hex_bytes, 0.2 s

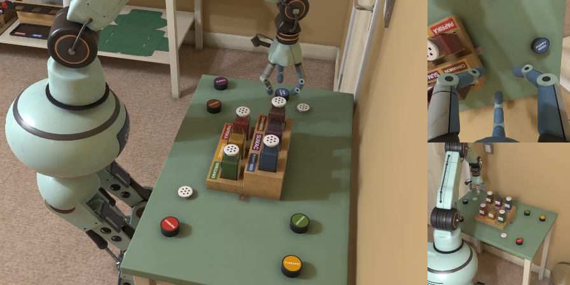R 189 816 1138, -1 100 0, 88 1 48, 57, tips 0 -36 146, 32 18 146, -31 18 146. Base. Camera 954, 0 67 74, 100 0 0

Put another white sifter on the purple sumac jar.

844A439868107EF7C199B800800800800800800800800800800800800
